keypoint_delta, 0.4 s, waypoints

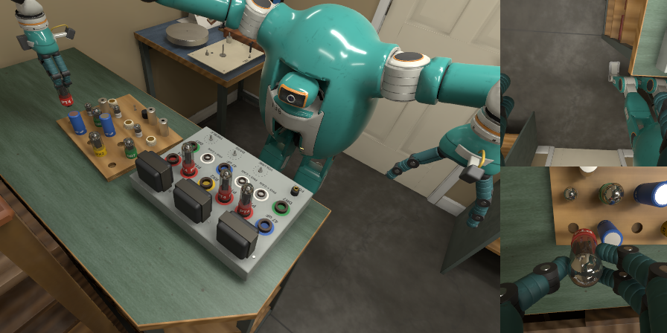R -488 477 720, 0 100 -1, 75 -1 -66, 19, tips 0 -19 145, 12 19 146, -12 16 146. L 376 377 319, 0 100 0, -79 0 61, 126, tips 0 75 145, 12 -74 147, -12 -74 147. Base. Camera 650, 8 73 68, 99 -11 0

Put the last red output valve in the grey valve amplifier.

R582482460511500486494499514t500525488i500478491m500483493 L500500500 B500500500
